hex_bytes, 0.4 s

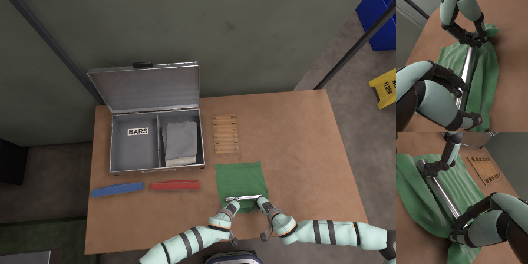R 259 1008 41, 0 100 0, -36 0 93, 0, tips 14 36 105, 18 47 105, 2 39 105. L 143 1000 27, -1 100 0, -63 -1 -77, 36, tips 13 -15 105, 18 -63 105, 3 -64 105. Base. Camera 1891, 0 94 35, 100 0 0

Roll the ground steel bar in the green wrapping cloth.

8087EE81E800800800FFF8008008008008008008008008008128058138047F88CB8EF800800800800800800800800800800800800
